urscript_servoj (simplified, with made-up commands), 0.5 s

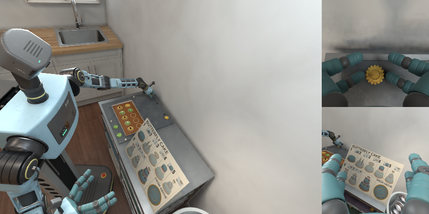R joints -8 7 58 144 -72 95 -141, 329 -266 400, 64 77 -7, 76 -60 26, 112, tips 19 -66 131, 19 66 131, -19 66 131, -19 -66 131. L joints 18 46 0 48 -136 39 -90, 524 661 25, 55 31 -78, 49 -87 0, 35, tips 19 26 110, 19 -25 110, -19 -26 110, -19 26 110. Torso joints 765. Base. Camera 455 -445 988, 10 70 -71, 99 -1 14
right: servoj([-0.1365, 0.1210, 1.0166, 2.5094, -1.2482, 1.6665, -2.4638])
right: rq_move(0)
right: set_thumb([0.019, -0.066, 0.131])
right: set_index([0.019, 0.066, 0.131])
right: set_middle([-0.019, 0.066, 0.131])
right: set_ring([-0.019, -0.066, 0.131])
left: servoj([0.3146, 0.7981, 0.0033, 0.8428, -2.3701, 0.6782, -1.5688])
left: rq_move(175)
left: set_thumb([0.019, 0.026, 0.110])
left: set_index([0.019, -0.025, 0.110])
left: set_middle([-0.019, -0.026, 0.110])
left: set_ring([-0.019, 0.026, 0.110])
set_torso([0.765])
set_base([0.000, 0.000, 0.0000])

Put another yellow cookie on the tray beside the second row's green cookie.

left: servoj([0.3340, 0.7927, -0.0039, 0.8140, -2.3657, 0.6680, -1.5865])
left: rq_move(219)
left: set_thumb([0.019, 0.018, 0.109])
left: set_index([0.019, -0.016, 0.109])
left: set_middle([-0.019, -0.016, 0.109])
left: set_ring([-0.019, 0.016, 0.109])
